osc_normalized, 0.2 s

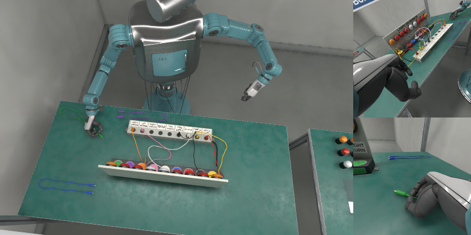R 372 -497 -3, 49 36 -79, 60 -80 0, 0, tips 19 37 106, 19 52 108, 7 44 74. L 370 398 189, -17 -20 -96, -77 64 0, 10, tips 18 -29 106, 18 -64 107, 7 -44 75. Base. Camera 919 -156 1293, -40 11 -91, 20 98 3

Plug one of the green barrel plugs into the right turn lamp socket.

[0.000, 0.000, 0.000, 0.000, 0.000, 0.000, 1.00, 0.018, 0.094, -0.072, 0.023, -0.080, -0.075, 0.000, 0.000, -0.010, 0.000, 0.000, 0.000, 0.000, 0.000, 0.000, 0.80, 0.000, 0.000, 0.000, 0.000, 0.000, 0.000, 0.000, 0.000, 0.000, 0.000, 0.000, 0.000]
